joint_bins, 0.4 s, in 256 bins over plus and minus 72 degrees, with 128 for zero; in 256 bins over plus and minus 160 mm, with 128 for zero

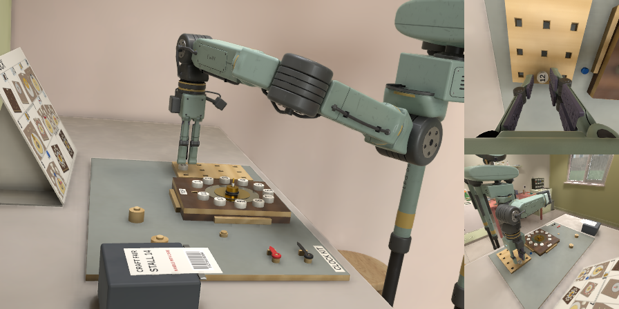R joints -30 106 84 102 73 92 103, 679 -195 59, 0 0 -100, -7 100 0, 29. Torso joints 618. Base. Camera 890 1080 383, -24 -94 -24, -97 22 11

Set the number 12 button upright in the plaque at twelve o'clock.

128 127 129 128 129 127 128 62 128 128 128 128
